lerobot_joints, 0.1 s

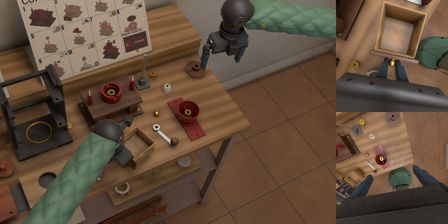R joints 107 26 -86 100 -74 98 -104, 719 28 1067, 0 0 -100, 0 -100 0, 110. L joints 121 80 -123 128 96 -70 -19, 593 391 850, 12 -23 -97, -90 -44 0, 19. Torso joints 506. Camera -20 624 2065, 49 -30 -82, -36 -93 12
{"right_j1.pos": 106.5, "right_j2.pos": 25.7, "right_j3.pos": -86.2, "right_j4.pos": 99.7, "right_j5.pos": -73.7, "right_j6.pos": 97.9, "right_j7.pos": -104.4, "right_grip.pos": 100, "left_j1.pos": 120.6, "left_j2.pos": 79.7, "left_j3.pos": -123.0, "left_j4.pos": 127.6, "left_j5.pos": 96.4, "left_j6.pos": -70.3, "left_j7.pos": -18.7, "left_grip.pos": 17, "t1.pos": 506.1}

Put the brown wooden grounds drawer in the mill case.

{"right_j1.pos": 106.5, "right_j2.pos": 25.7, "right_j3.pos": -86.3, "right_j4.pos": 99.6, "right_j5.pos": -73.8, "right_j6.pos": 97.9, "right_j7.pos": -104.5, "right_grip.pos": 100, "left_j1.pos": 121.0, "left_j2.pos": 81.3, "left_j3.pos": -121.7, "left_j4.pos": 133.8, "left_j5.pos": 91.3, "left_j6.pos": -71.1, "left_j7.pos": 3.9, "left_grip.pos": 9, "t1.pos": 506.2}
